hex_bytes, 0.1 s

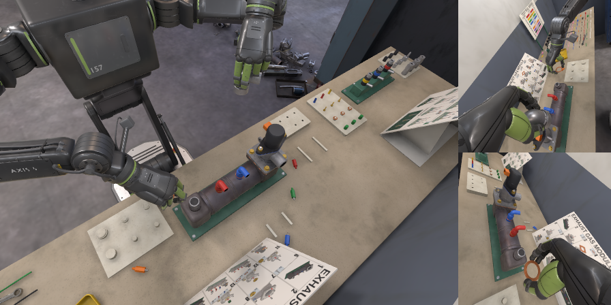R -126 608 243, -1 100 1, 99 1 -15, 38, tips 15 20 124, 24 72 125, 6 73 125, -10 40 62, -21 40 56. L 59 418 475, 0 100 0, 16 0 99, 24, tips 16 -26 124, 23 -65 125, 7 -66 125, -10 -43 55, -22 -42 50. Base. Camera 821, 5 85 53, 100 -6 0

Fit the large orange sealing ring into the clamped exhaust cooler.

8618E1825800800800C358008008008008008008008008008008008008008008007FA805802800800800E88800800800800800800800800800800800800800800800800800800
